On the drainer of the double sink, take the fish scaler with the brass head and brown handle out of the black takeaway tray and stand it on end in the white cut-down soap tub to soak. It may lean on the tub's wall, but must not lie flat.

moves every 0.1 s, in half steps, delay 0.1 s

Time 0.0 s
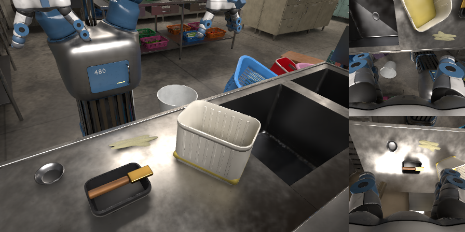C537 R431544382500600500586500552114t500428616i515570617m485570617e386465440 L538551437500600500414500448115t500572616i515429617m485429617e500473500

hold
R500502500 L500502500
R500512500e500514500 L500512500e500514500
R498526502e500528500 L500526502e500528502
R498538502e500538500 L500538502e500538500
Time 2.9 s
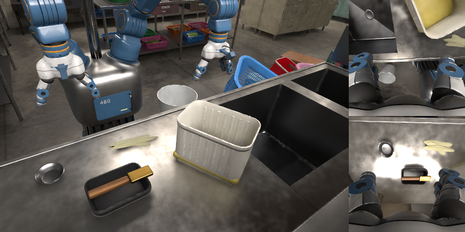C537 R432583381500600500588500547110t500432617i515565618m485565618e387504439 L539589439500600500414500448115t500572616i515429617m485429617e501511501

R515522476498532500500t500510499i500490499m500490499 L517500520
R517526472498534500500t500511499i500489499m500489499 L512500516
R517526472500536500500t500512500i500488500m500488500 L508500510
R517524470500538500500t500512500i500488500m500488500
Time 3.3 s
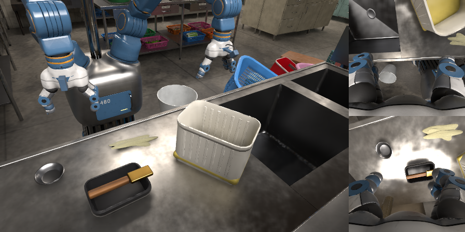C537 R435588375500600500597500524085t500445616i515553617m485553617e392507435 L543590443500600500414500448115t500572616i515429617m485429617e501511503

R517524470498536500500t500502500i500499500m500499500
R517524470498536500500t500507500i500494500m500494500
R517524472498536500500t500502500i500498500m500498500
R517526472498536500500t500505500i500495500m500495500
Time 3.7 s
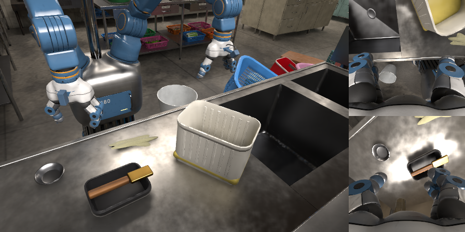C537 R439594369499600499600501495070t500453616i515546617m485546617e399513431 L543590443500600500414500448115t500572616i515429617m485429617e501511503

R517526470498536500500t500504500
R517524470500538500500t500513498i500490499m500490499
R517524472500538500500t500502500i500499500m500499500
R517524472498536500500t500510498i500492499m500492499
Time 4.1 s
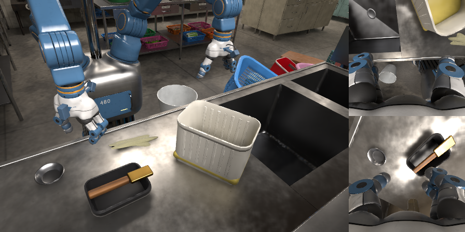C537 R443600362499600499594501467057t500460615i515540617m485540617e406519426 L543590443500600500414500448115t500572616i515429617m485429617e501511503

R519524472498536500500t500496500i500502500m500502500
R517526472498536500500
R517528472498536500500t500495501
R517530472500536500500
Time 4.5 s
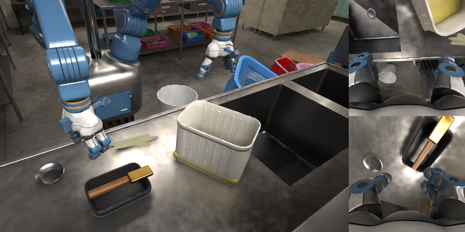C537 R447606356498600499582501442057t500460615i515539617m485539617e412528422 L543590443500600500414500448115t500572616i515429617m485429617e501511503

R517540470500536498500
R517550472498534500500
R515556474498532500500
R513554478498528500500
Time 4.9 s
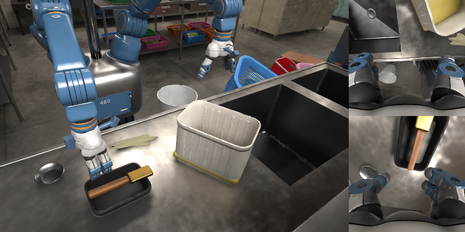C537 R451615350498600499563501422060t500458616i515541617m485541617e417540417 L543590443500600500414500448115t500572616i515429617m485429617e501511503

R508540484498520500500
R506524492500512500500
R502510496
hold
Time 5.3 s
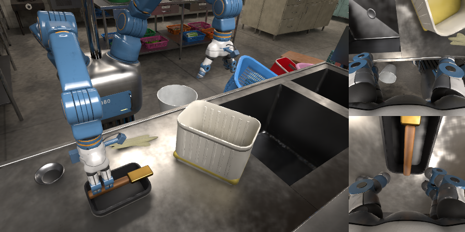C537 R453623347497600499552501415060t500458616i515541617m485541617e420550414 L543590443500600500414500448115t500572616i515429617m485429617e501511503

hold
hold
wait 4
R498510502t500505500i500495500m500495500
R498524500498502498500
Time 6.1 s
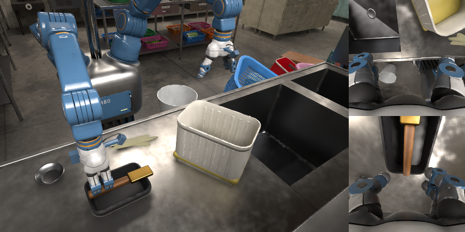C537 R453623346497600499552501415060t500458616i515541617m485541617e420551414 L543590443500600500414500448115t500572616i515429617m485429617e501511503

R498544500t500505500
R498554500t500505500i500495500m500495500
R498552500t500505500i500496500m500496500
R500540498t500505500i500496500m500496500
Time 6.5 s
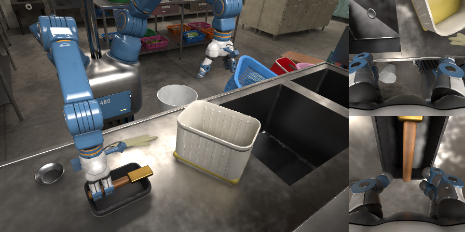C537 R453632346498600499551500414050t500463616i515536617m485536617e420554413 L543590443500600500414500448115t500572616i515429617m485429617e501511503

R500528500t500505500i500496500m500496500
R500516500t500505500i500496500m500496500
R500506500t500505500i500496500m500496500
Rt500505500i500496500m500496500
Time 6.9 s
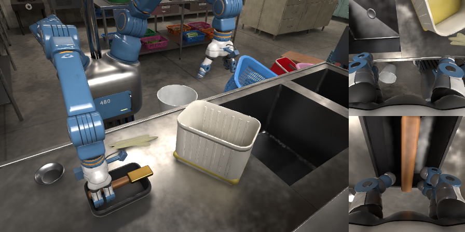C537 R453639346498600499551500414041t500468616i515532617m485532617e420558412 L543590443500600500414500448115t500572616i515429617m485429617e501511503

Rt500505500i500496500m500496500
Rt500505500i500496500m500496500
Rt500505500i500496500m500496500
Rt500505500i500496500m500496500
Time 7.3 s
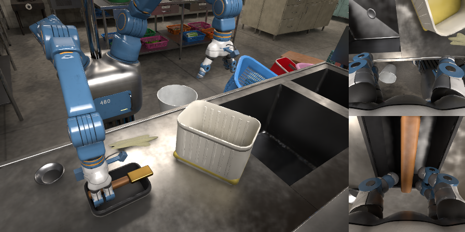C537 R453639346498600498551499414031t500474616i515528617m485528617e420559412 L543590443500600500414500448115t500572616i515429617m485429617e501511503

Rt500505500i500496500m500496500
Rt500505500i500496500m500496500
Rt500505500i500496500m500496500
Rt500505500i500496500m500496500
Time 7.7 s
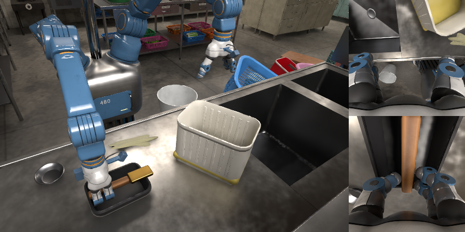C537 R453639346498600498551499414022t500479616i515524617m485524617e420559412 L543590443500600500414500448115t500572616i515429617m485429617e501511503

Rt500501500i500495500m500499500
Rt500505498i500497499m500497499
Rt500513492i500491495m500490495
R498496502t500520486i500485491m500484491
R498488504t500521484i500483490m500483490
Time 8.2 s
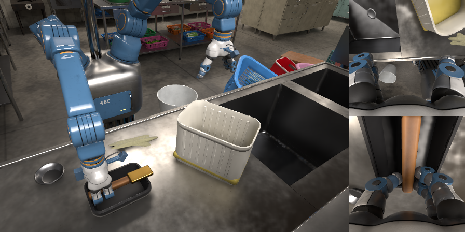C537 R453639346498600498551499414017t500482616i515521617m485522617e420559412 L543590443500600500414500448115t500572616i515429617m485429617e501511503

R498476506t500520485m500482490
R500468510498498500500t500519486
R506456512494494500500
R512446514492490500500
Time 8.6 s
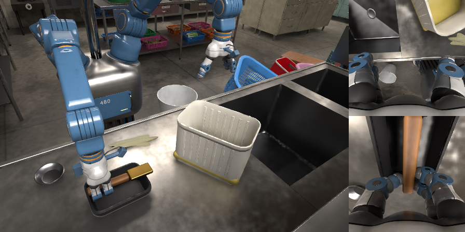C537 R452635347498600498552499414015t500483615i515521617m485522617e420553413 L543590443500600500414500448115t500572616i515429617m485429617e501511503

R522440515488486500500
R530436517482482500500e517438540
R538434517480478501500
R544432517478476501500
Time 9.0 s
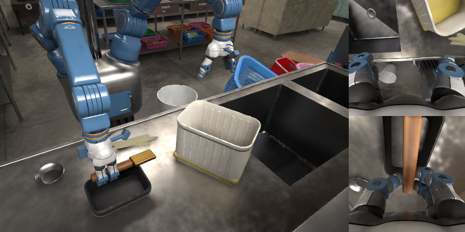C537 R457622350499599488560491421015t500483615i515521617m485522617e422540420 L543590443500600500414500448115t500572616i515429617m485429617e501511503

R544432517476474499500
R544432517476474499500
R544432519476474501500
R544434519476476501500
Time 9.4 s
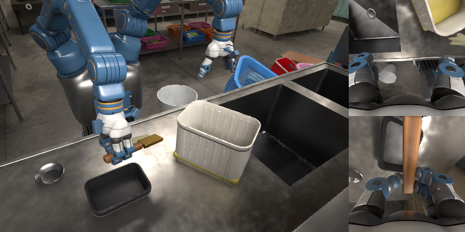C537 R466608354503595470574478437015t500483615i515521617m485522617e424528431 L543590443500600500414500448115t500572616i515429617m485429617e501511503

R544434517476476499500
R544432515476474499500
R544432517476474499500
R544432517476476499500
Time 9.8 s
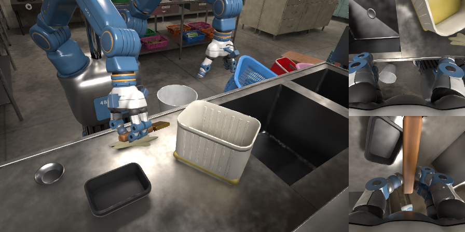C537 R476593358510588454585468458015t500483615i515521617m485522617e425520440 L543590443500600500414500448115t500572616i515429617m485429617e501511503

R544434517476476501500
R544434517476474501500
R546440519478474499500
R552448519478474499500t500518487i500482489
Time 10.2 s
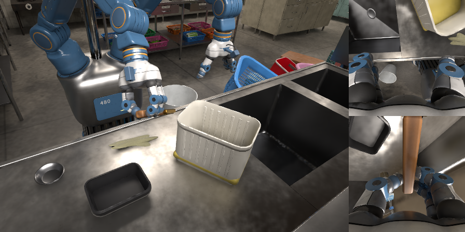C537 R486578362520579442591463482015t500483615i515521617m485522617e425514449 L543590443500600500414500448115t500572616i515429617m485429617e501511503

R559460522476474499500
R565472526476476499500
R573484528476476501500
R577492528476474501500
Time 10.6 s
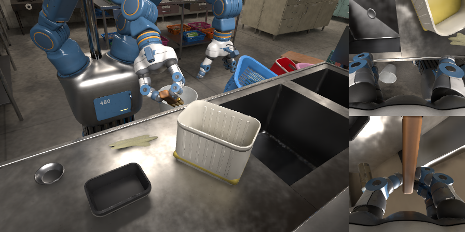C537 R499569367533567434592461506015t500483615i515521617m485522617e427513455 L543590443500600500414500448115t500572616i515429617m485429617e501511503

R579498530476474499500
R581500530476474499500
R579500530476476499500
R573498528478476499500
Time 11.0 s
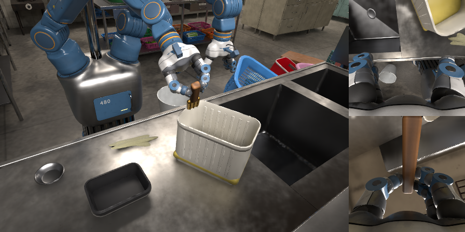C537 R516569373546555430588466531015t500483615i515521617m485522617e435518460 L543590443500600500414500448115t500572616i515429617m485429617e501511503

R563498526480480499500
R550500519484484500500
R534500513490488500500
R520498507494494500500
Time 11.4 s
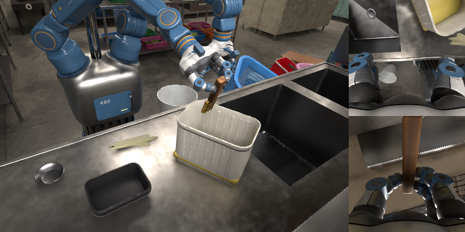C537 R531569379557544431582472549015t500483615i515521617m485522617e443525465 L543590443500600500414500448115t500572616i515429617m485429617e501511503

R508498504
R502498504500498500500
hold
hold
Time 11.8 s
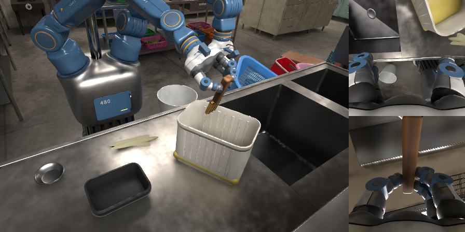C537 R534569380559542431581473553015t500483615i515521617m485522617e444526465 L543590443500600500414500448115t500572616i515429617m485429617e501511503

hold
hold
R504506500498498500500
R512512500494494500500
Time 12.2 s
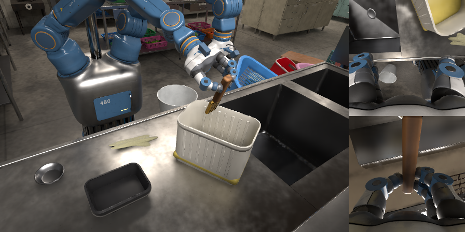C537 R534569380559542432580473553015t500483615i515521617m485522617e443526465 L543590443500600500414500448115t500572616i515429617m485429617e501511503

R524524503490488498500
R534534505486480498500
R540544503482476500500
R544548501478474499500
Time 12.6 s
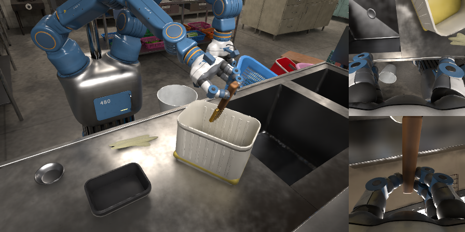C537 R540575380567536436573478564015t500483615i515521617m485522617e448532466 L543590443500600500414500448115t500572616i515429617m485429617e501511503

R548550503478474497500
R548552505478474497500
R544552505480476499500
R540554503484478500500
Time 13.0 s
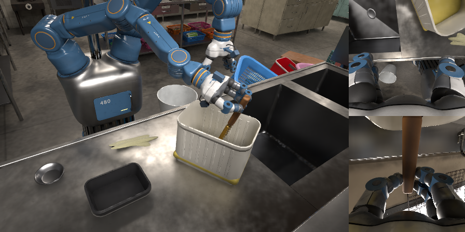C537 R550587381580525445559489580015t500483615i515521617m485522617e456549466 L543590443500600500414500448115t500572616i515429617m485429617e501511503

R536556503488482498500
R530556503490488498500
R522550503492492500500
R516542502
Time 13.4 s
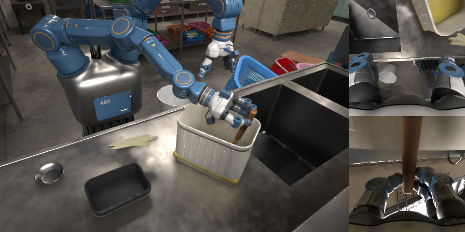C537 R558600381586520453549496587015t500483615i515521617m485522617e458566460 L543590443500600500414500448115t500572616i515429617m485429617e501511503

R508530502498498500500t500518488i500482489
R502520502
R502510502
R500506500
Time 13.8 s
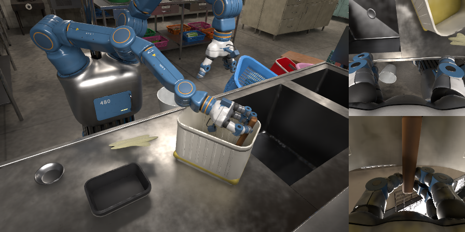C537 R560606382587520454547498588015t500483615i515521617m485522617e458573458 L543590443500600500414500448115t500572616i515429617m485429617e501511503

hold
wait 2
Rt500510495i500490495m500490496
Rt500501500i500499500m500499500
Rt500499500i500501500m500501500
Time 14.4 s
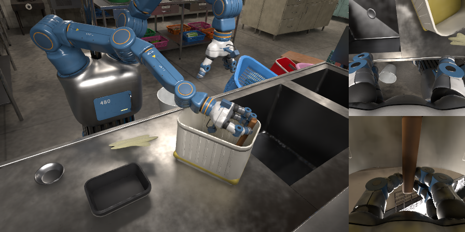C537 R560607382587520454547497588016t500483615i515521617m485522617e458574457 L543590443500600500414500448115t500572616i515429617m485429617e501511503

Rt500499500i500502500m500501500
Rt500498499i500502499m500502499
Rt500498499i500502499m500502499
Rt500488499i500509500m500509500
Rt500482499i500514500m500515500
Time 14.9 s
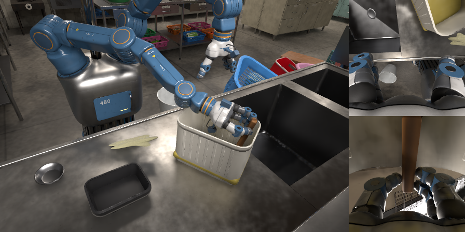C537 R560607382587520454548497588021t500480616i515524617m485524617e458574457 L543590443500600500414500448115t500572616i515429617m485429617e501511503

Rt500479501i500518501m500519501
Rt500480500i500519500m500519500
Ri500513500m500512500
Rt500492500i500507500m500506500
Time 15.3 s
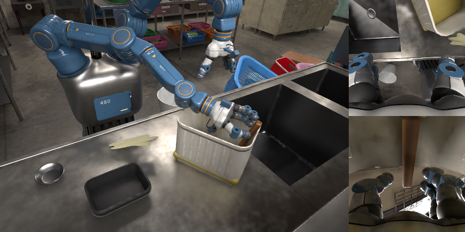C537 R560607382587520454548497588055t500461616i515539617m485540618e458574457 L543590443500600500414500448115t500572616i515429617m485429617e501511503

hold
hold
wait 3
R498498500
R496490502
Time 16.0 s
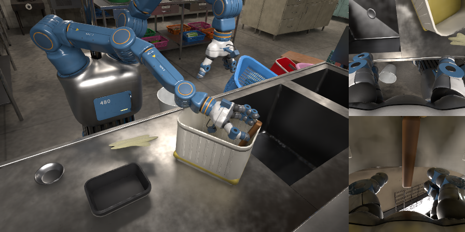C537 R560607382587520454548497588069t500453616i515545617m485546618e458574457 L543590443500600500414500448115t500572616i515429617m485429617e501511503

R494478506
R486464510
R476452513
R463444521
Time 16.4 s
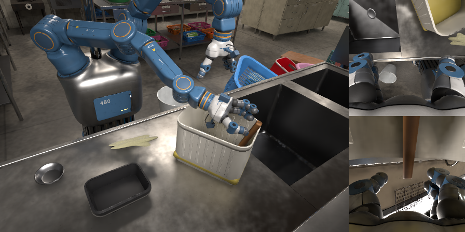C537 R557601383587520454548497588069t500453616i515545617m485546618e459569460 L543590443500600500414500448115t500572616i515429617m485429617e501511503

R451440529
R441438534
R433438536
R431442536
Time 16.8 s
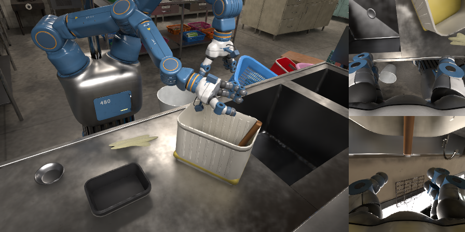C537 R546588389587520454547497588069t500453616i515545617m485546618e458553473 L543590443500600500414500448115t500572616i515429617m485429617e501511503

R437450534
R451460527
R470472517
R484484508
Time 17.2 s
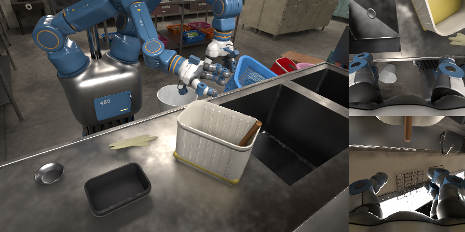C537 R533578396587520454547497588069t500453616i515545617m485546618e454539484 L543590443500600500414500448115t500572616i515429617m485429617e501511503

hold
hold
hold
hold
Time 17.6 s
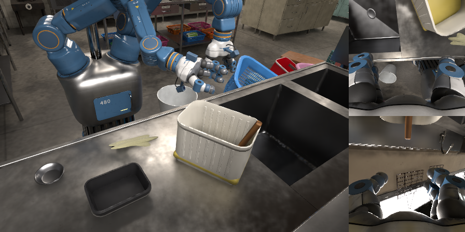C537 R532577396587520454547497588069t500453616i515545617m485546618e453537485 L543590443500600500414500448115t500572616i515429617m485429617e501511503

hold
hold
hold
hold
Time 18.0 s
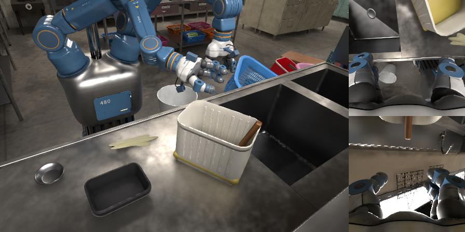C537 R532577396587520454548497588069t500453616i515545617m485546618e453537485 L543590443500600500414500448115t500572616i515429617m485429617e501511503

hold
hold
hold
hold
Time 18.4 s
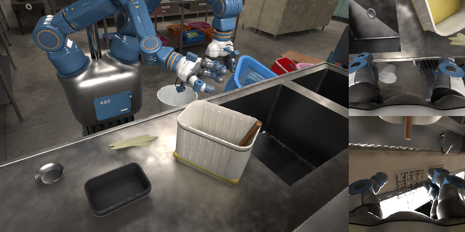C537 R532577396587520454548497588069t500453616i515545617m485546618e453537485 L543590443500600500414500448115t500572616i515429617m485429617e501511503

done
